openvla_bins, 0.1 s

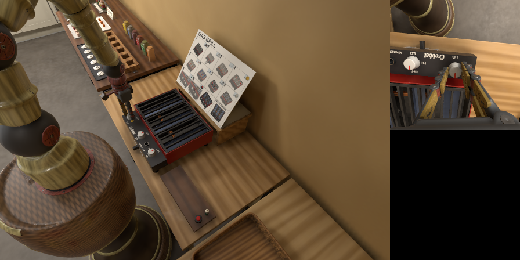R -329 -81 1102, 0 62 79, -65 -60 47, 33. Base. Camera 946, 0 -62 -78

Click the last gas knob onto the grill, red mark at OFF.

129 130 129 128 129 129 46 128 128 128
